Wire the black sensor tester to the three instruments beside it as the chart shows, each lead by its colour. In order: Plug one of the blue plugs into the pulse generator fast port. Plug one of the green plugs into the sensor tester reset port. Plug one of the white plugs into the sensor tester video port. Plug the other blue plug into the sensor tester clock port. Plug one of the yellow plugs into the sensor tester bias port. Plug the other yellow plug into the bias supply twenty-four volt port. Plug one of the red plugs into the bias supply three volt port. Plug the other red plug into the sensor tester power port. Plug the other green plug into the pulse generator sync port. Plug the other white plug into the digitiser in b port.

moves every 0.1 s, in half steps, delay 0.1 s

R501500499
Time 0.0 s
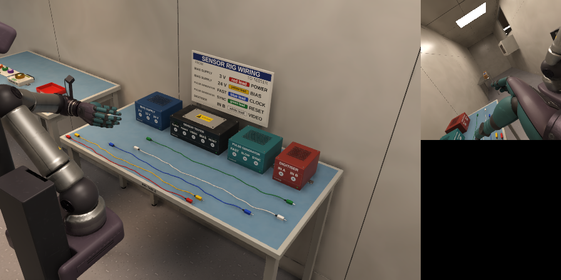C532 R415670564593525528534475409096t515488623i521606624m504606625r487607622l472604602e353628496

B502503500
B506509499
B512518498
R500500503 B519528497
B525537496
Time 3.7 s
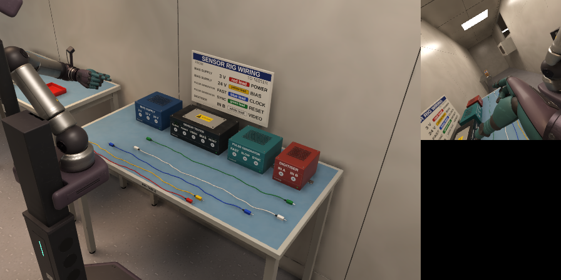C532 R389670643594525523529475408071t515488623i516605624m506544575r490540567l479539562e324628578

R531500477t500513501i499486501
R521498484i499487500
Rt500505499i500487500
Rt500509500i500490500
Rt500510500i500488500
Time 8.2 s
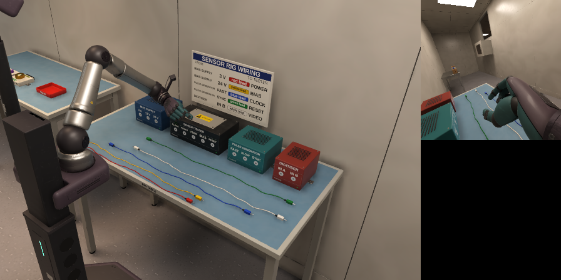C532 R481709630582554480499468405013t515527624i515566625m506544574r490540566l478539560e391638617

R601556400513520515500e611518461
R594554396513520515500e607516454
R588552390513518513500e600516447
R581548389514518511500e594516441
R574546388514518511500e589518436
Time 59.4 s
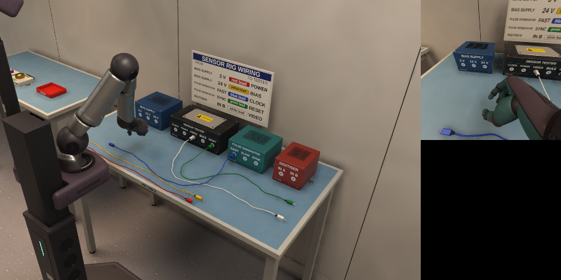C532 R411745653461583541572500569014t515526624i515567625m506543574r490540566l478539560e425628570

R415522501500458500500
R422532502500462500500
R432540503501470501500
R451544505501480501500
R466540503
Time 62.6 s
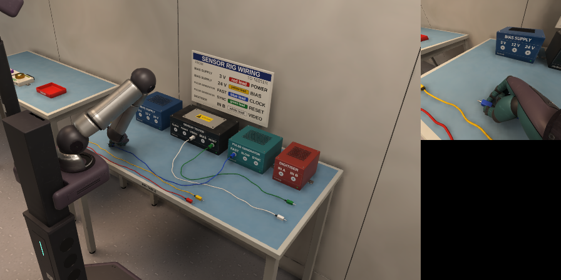C532 R381767658449582525544500590001t515534625i516557626m506544573r490540564l479539558e436652594

R501480499t500508498i501494498m500500497r500500497l501500497
R504458499500504500500t501507498m500500497
R513434498500516500500i501493497m500500497r500500497l500500498
R524420498500528500500m500500497r500500497l500501498
R534428497500538500500
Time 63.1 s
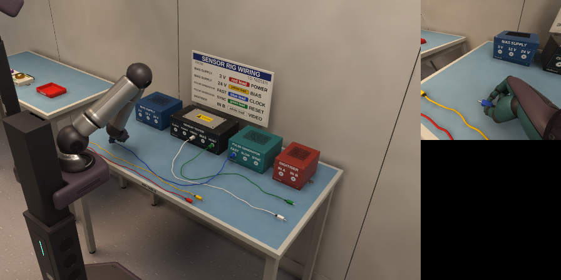C532 R382759658450582527549500587001t515534624i516558625m506544568r490540560l479539554e433645591

R538444498500542500500m500500497r500501498l500501498
R541464498500544500500
R544474498501546499500
R545480500501548499500m500501498r499501499l500501499
R548484500501548499500
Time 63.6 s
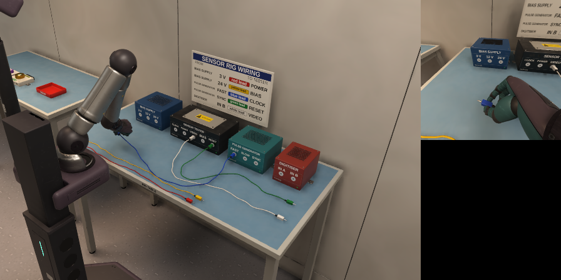C532 R391749659462582542574500567002t515534624i516558625m506544565r491541558l479540552e420631587

R551488500500546500500t501508498i501492498r499501499
R554490500500546500500i501493498r500502499l500501500
R557492500500546500500
R559492502500548500500r500501500
R562494502500546500500
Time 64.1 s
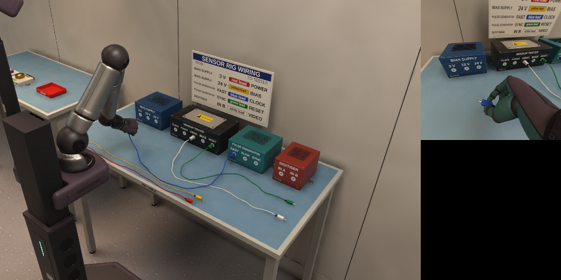C532 R404747660478582553593500538002t515535624i516558626m506545564r490543556l478542552e413627589

R562496502499546499500
R566498501499546499500e499508516
R568500502500548500500
R571500502500548500500t502507498
R572500504500548500500
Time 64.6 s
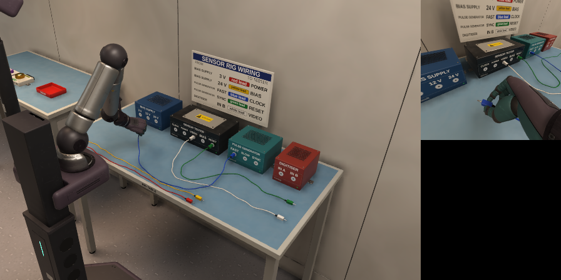C532 R417747661496582557600500507002t515535624i516558626m506545564r490543557l478542552e411628592

R571502505499546499500
R572504507499546499500
R572506509500546500500
R574508511500546500500
R571516516500546500500
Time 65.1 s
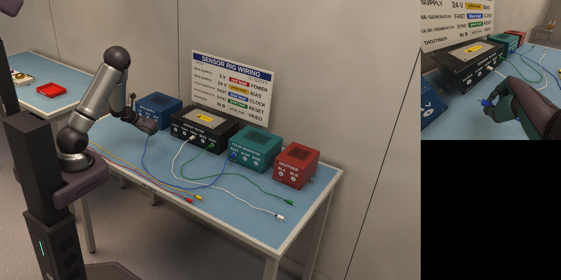C532 R435748662518583554595500468002t516535624i516558626m506545564r490543557l478542552e413631597

R567524524499542499500
R560532536497534500500
R550536546499522501500
R540530545499512501500
R530520538500506500500
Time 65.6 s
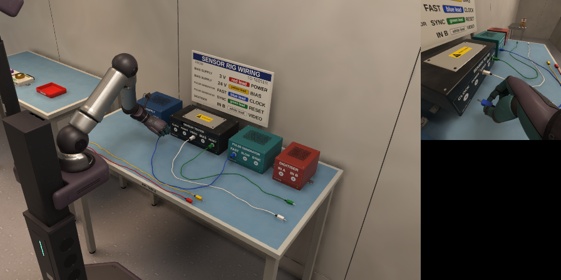C532 R449754670530583546584500445002t516535624i516558626m506545564r490543557l478542552e417641606

R517508522
R507502510
hold
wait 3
R503498497
hold
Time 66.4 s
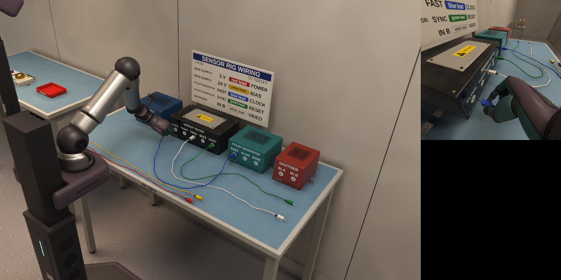C532 R452756674531583546583500444002t516535624i516558626m506545564r490543557l478542552e419646609

hold
hold
hold
R503498503500494500500
R506498506499490501500
R509498508
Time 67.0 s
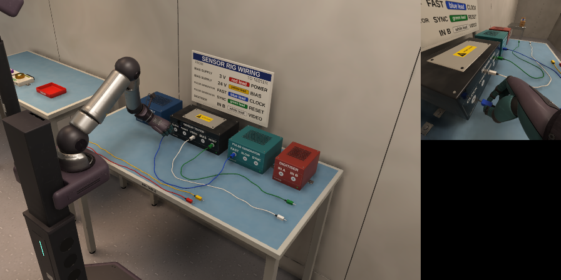C532 R453756674531583546584500445002t516535624i516558626m506545564r490543557l478542552e419646609

R509498508
R509498508
R507500507
hold
hold
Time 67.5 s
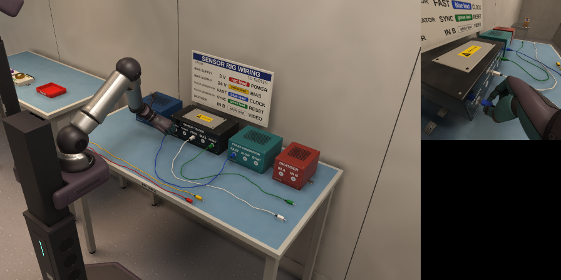C532 R454756676529584546585500447002t516535624i516558626m506545564r490543557l478542552e420647609

hold
R501498504500496500500t501509497i502490497
R503498508500492500500t501515495i502485494
R503498511500490500500t502516494i503483493
R504498513500490500500t502520492i504479491r500500499
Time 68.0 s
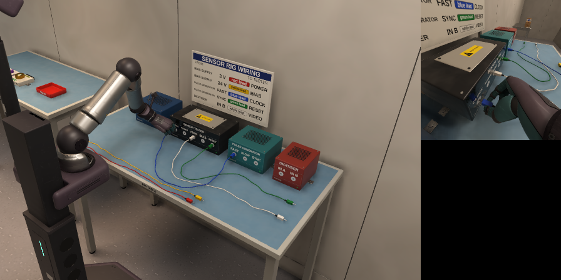C532 R455756677527584547586500449001t515535624i516558625m506545564r490543557l478542552e420647609

R504498516t503523490i505476489
R506498517t503526489i505473487m500500499l500500499
R504498518503498500500t504529486i506469484
R503498520t504532484i507467481
R504498524t505534483i507465480
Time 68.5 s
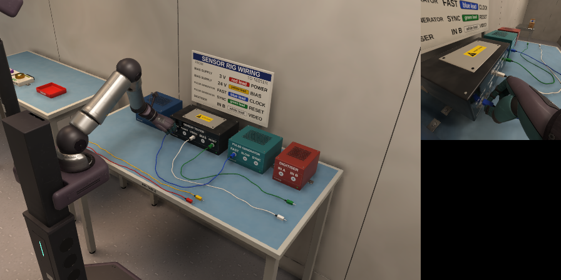C532 R455756679526584547588500452000t515536624i516558625m506545563r490543556l478542551e420647609

R506498525
hold
hold
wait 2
R500498511
R499498507
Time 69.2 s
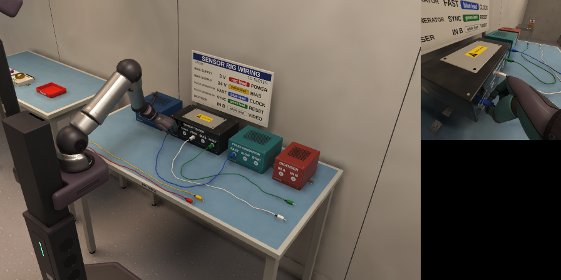C532 R456756680526584547587500452000t514537623i516559625m506545563r490543556l478542551e421648610

R497498500
R499498496
hold
R499498499
hold
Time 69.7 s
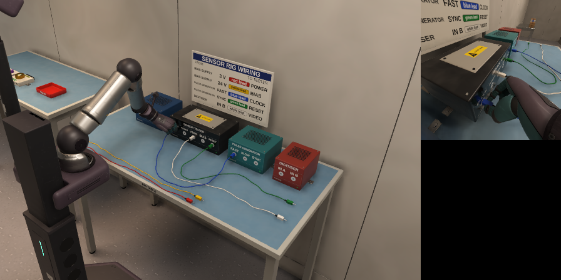C532 R456756679526584548588500452000t516537624i516558625m506545563r490543556l478542551e421647609

hold
Rt501518493i503481492
R499498501t499500500i500499500
Rt500498500i500502500
R499494499t500496500i500504500
R496478484500502500500t500492500i500507500m500500502r500499502l500499501
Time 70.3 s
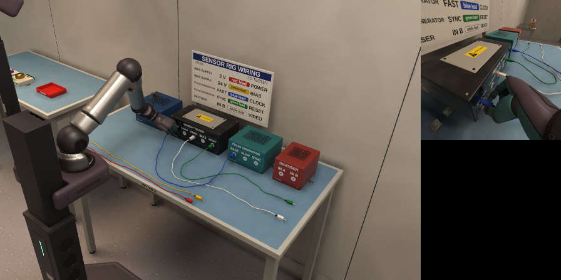C532 R456756679526584548588500452003t515535624i515560626m506545563r490543556l478542551e421647609

R494456463500506500500t500492500i500507499m500497504r500497503l501497503
R497444429500518500500t500495500i500504499m500500505r500498506l500499504
R502444404500528500500i500501500m500498506r500499504l501499503
R512458385500538500500m500500506l501500506
R517474380500546500500m500500502r500500502e501468456
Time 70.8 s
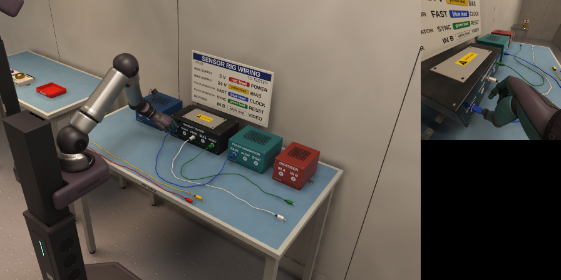C532 R455749672529584547585500448013t515527624i516567625m506544567r490540560l478540554e418639603

R523488377500548500500m500500502r500500502e505480463
R526496380500550500500m500500502r500500502
R527498381500550500500r500500502
R526500382500550500500i499499500m500500502r500500502
R526500382500550500500m500501502r500500502
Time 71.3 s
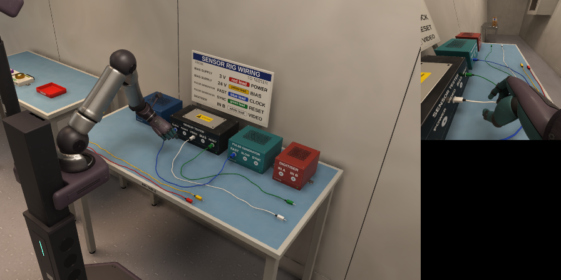C532 R461745644544583533560500420013t515527624i516567625m507543573r490540564l479539559e418633594

R526500382500548500500
R527498384499548499500
R527500384499548499500
R527500384500548497500
R527500384501550499500
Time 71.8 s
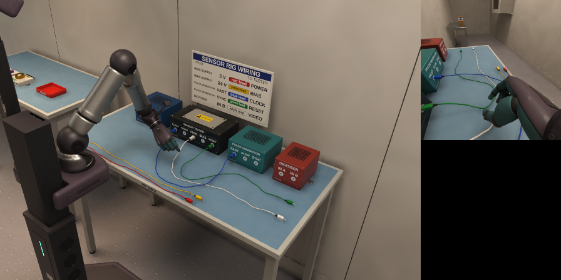C532 R466745621553583517531500405013t515527624i515567625m507544574r490540566l479539559e420631588

R527500384501550499500
R527500384500548500500
R530504384499548499500
R532508382499548499500
R533518384499548499500
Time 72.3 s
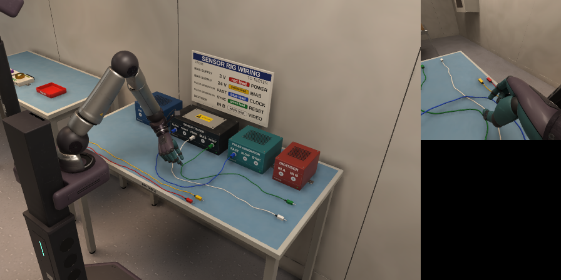C532 R473745592556583495491500400013t515527624i515567625m507544574r490540566l479539559e423630580

R534526388499546499500
R533534404499538499500
R532540419499530499500
R526542445500520500500
R520540466501512499500
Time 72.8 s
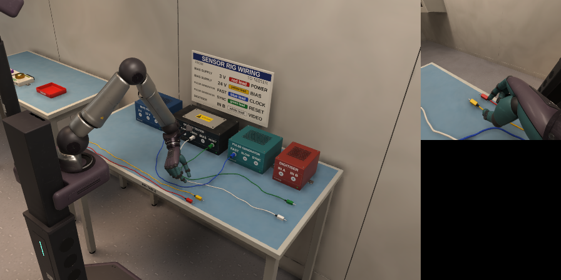C532 R480750571553582478463500407013t515527624i515567625m507544574r490540566l479539559e432635575

R510528484
R504514493
hold
hold
hold
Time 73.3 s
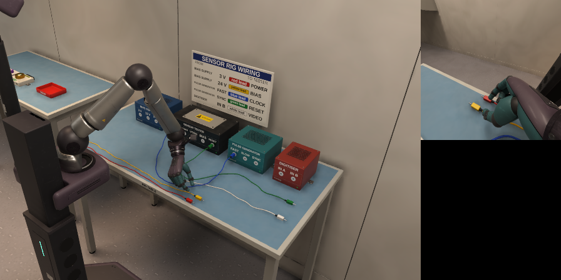C532 R483757565552582475456500410013t515527624i515567625m507544574r490540566l479539559e436639575

hold
R497498500
hold
R496498501
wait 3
R517512491
R535524484
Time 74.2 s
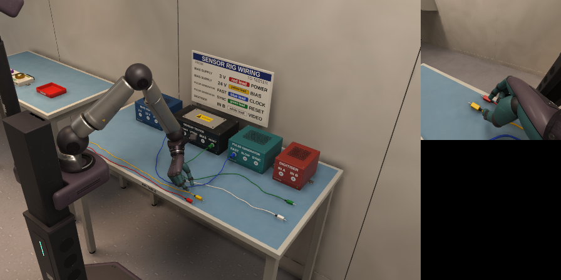C532 R483756565552582475456500410013t515527624i515567625m507544574r490540566l479539559e436639575

R545538480
R541544481
R528542486
R517534491
R507520496
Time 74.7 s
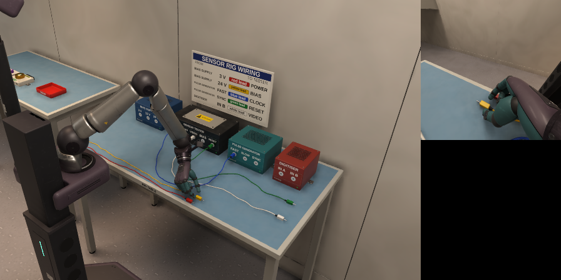C532 R491764562552582475456500410013t515527624i515567625m507544574r490540566l479539559e442647575

hold
hold
hold
Rt500503500i501495500
hold
Rt500503501i501494500
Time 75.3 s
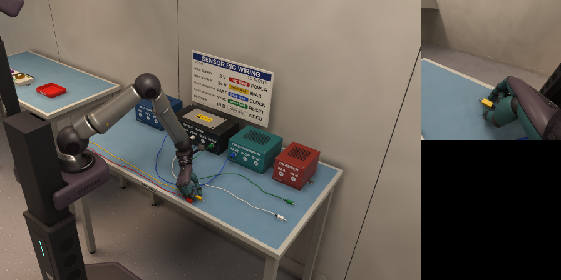C532 R492767561552582475456500410012t515527624i515566626m507544574r490540566l479539559e443649575

Rt499503501i500495500
Rt499504500i500495500
Rt499506500i500494500
Rt500506500i501494500
Rt500504499i501496499
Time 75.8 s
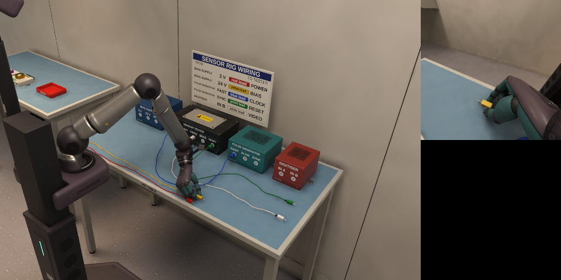C532 R492767561552582475456500410004t515532625i516558626m507544574r490540566l479539559e443649575

Rt501510496i502490496m500500498r500500498l500500498
Rt501516494i503485493m500500497r500500497
R499496499t500510496i501491496m500500497l501500497
R497478500t500507498i500493497m500500497r500500497
R496456504500496500500m500500497r500500497l501500498
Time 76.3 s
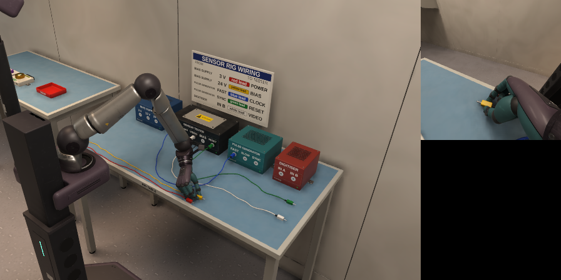C532 R492767561552582475456500410001t515534624i517556625m507544572r490540564l479540558e443649575

R494430517500484500500m500500497l500500498
R493418533500472500500t502507498m500500497r500500497l500500498
R489426548499462499500
R488444555499456499500i501493498m500500497r500501498l500501498e455450498
R486462560500454500500
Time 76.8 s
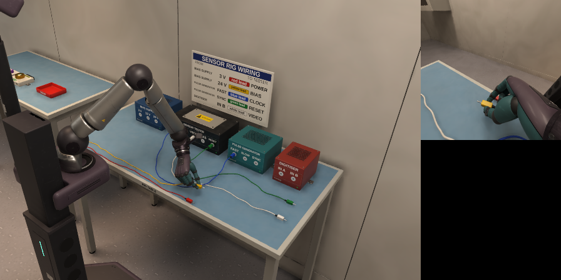C532 R491755565554582481466500406002t515533624i516557625m507544568r490540560l479540554e435638574

R486474562500452500500m500500497r500501498l500501498
R486482568500452500500
R486486574500452500500
R486488579500452500500m500501499r499502499l500501499
R485490581500452500500
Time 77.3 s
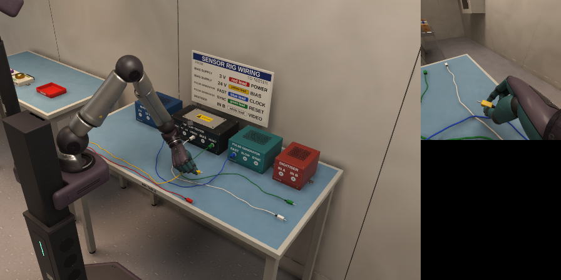C532 R488748582558582502504500400002t515533624i516557625m507544564r490541557l479541552e428631575

R484494588500452500500
R484496591500452500500
R484498596501452499500
R484498599501452499500
R484500602500452500500
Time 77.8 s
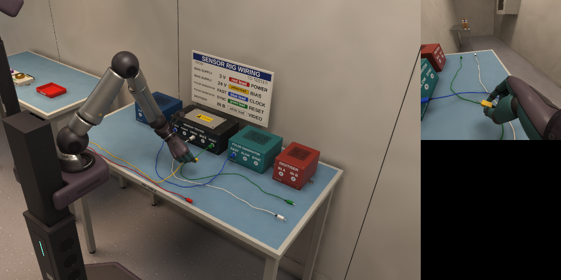C532 R485747602553582522539500408003t515533624i516557625m507545564r490543556l478542551e424629579

R485502603500452500500
R488506603500452500500
R489510605501452501500
R495516602501454501500
R502522600500456500500t502509498i502491497
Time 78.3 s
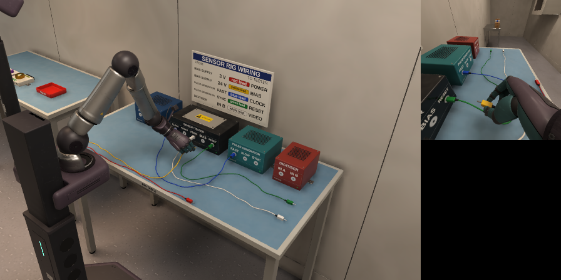C532 R482748625542582539569500428003t515533624i516557625m507545564r490543556l478542551e423631583

R516532586499466501500t502511497i502489496
R529538570499476501500t502512496i502487495m500500499e537548525
R534532553t502514496i502486495
R530520541500494500500t502515495i502484494
R519508524t502516495r500501499
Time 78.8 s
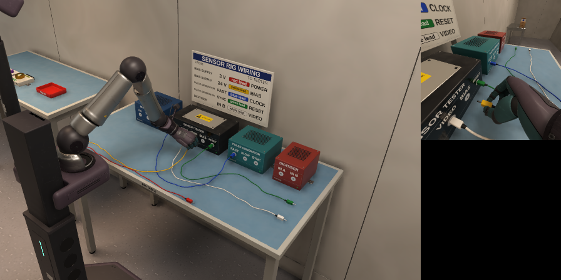C532 R486755644530583547584500446002t516534624i516557625m507545563r490543556l478542551e429639589

Rt502511497i502489496
R501500501t501507498i501493497
hold
Ri501493498
R500498500m500500501r500499500
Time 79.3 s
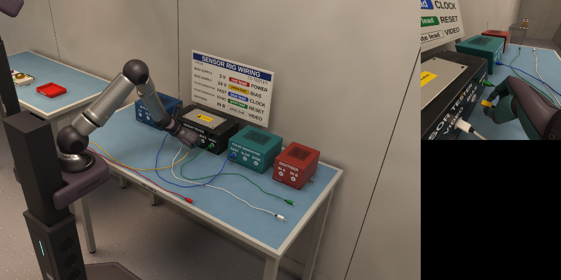C532 R488756647530583547585500447002t516533624i516557625m507545563r490543556l478542551e431642590

R506498503500504500500
R510498507499508501500
R510498510
R509498508
R507498507
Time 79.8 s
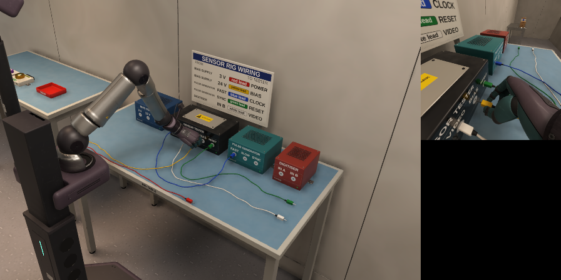C532 R490756649531583546583500444003t516534624i516557626m507545564r490542556l478542551e431642592

R506498506
R504498504
hold
R500498500
hold
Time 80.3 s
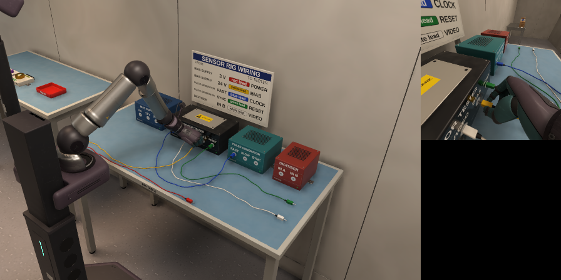C532 R491756650531583546583500444003t515534624i516557626m507545564r490542556l478542551e431643592

hold
R500498503500494500500t502511497i502487495r500500501l500500501
R501498507500488500500t502516495i503483493
R503498511500484500500i503483493r500501500
R503500514500484500500t503520493i504480491m500500499l501500499
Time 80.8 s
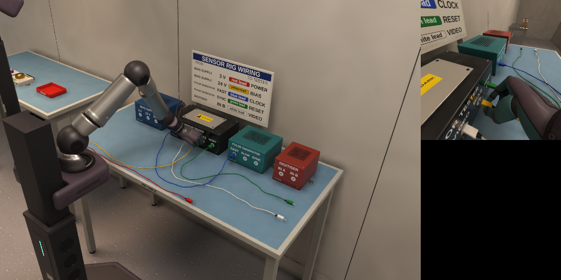C532 R491756650530583546584500446002t516534624i516557625m507545564r490542557l478542552e431643592

R504500516500488500500t503524491i505476489
R503500517t503527488i505473486
R503498520t503530487i506470484
R503498523t504533484i507467481
R503498525t505534483i508465479r500500499
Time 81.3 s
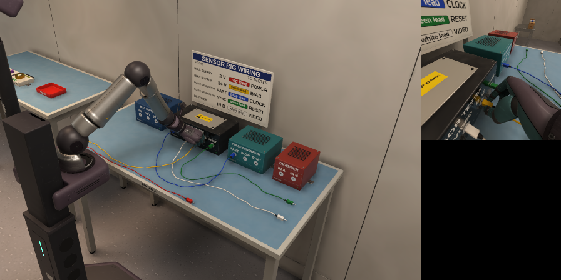C532 R492756652527584548588500452001t515535624i516557625m507545563r490543556l479542551e432644591

R502498524
Ri508465480
R499498521
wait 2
R499498516
R497498509
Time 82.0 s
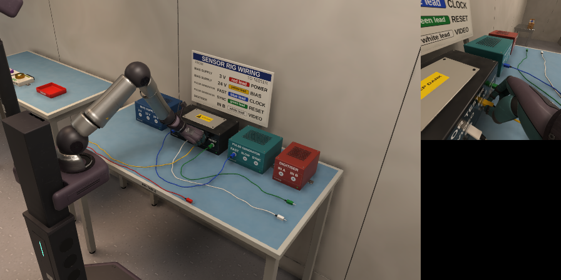C532 R493756653527584547587500451000t514536624i516557625m507545563r490543556l479542551e432644592

R497498503
R497498497
R496498499
Rt504534483
R496498501
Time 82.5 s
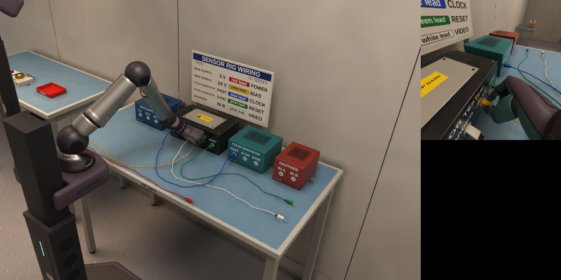C532 R493756652527584548588500452000t516536624i516557625m507545563r490543556l479542551e432644591

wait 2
Rt501518493i503481492
R499498501t499500500i500499500
Rt500498500i500502500
R497494500t500496500i500504500
R487478493500496500500t500492500i499508499m500500502r500499502l500499501
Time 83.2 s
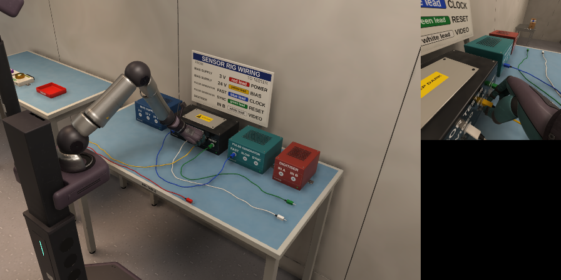C532 R493756653526583548588500452004t516533624i516560626m507545563r490543556l479542551e432643591

R472460486500494500500i500508499m500501504r500497503l501497503
R442448482500486500500t499496500i499506499m500499505r500498506l500498505
R414448485500478500500i500502500m499498507r500499504
R391458494500468500500i500499500m499499506l500500502
R380472502500464500500m499501503r500500502l500501503
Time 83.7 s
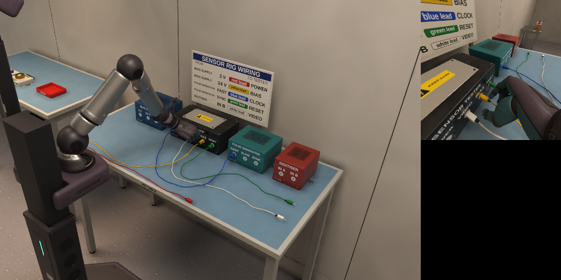C532 R482747651522583551592500461014t515527624i515568625m506544570r490541561l478539555e426635587

R377486511501460501500i500499500m500500502
R374494517501460501500m500500502r500500502e479478482
R374498519501460501500r500500502l500500501e484484487
R374498519500460500500m500500502r500500502e487488493
R374498519500458500500r500500502
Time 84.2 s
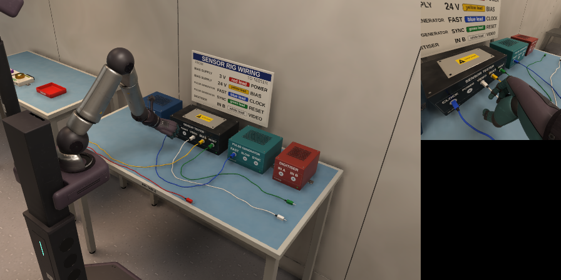C532 R454745654506583555599500489014t515527624i515568625m506544573r490541564l478540558e419628582

R374500519500458500500l501499501
R374500519501458501500
R376498521501460501500
R376498521501460501500
R374498519503460500500
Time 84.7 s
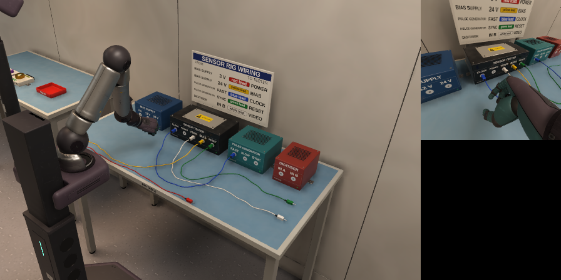C532 R426745659489583554598500520014t515527624i515568625m506544574r490541566l479539559e416626583

R374500519503460500500
R376500521501458501500
R376500521501458501500e496510524
R376498521501458501500e496512527
R374500519501460501500
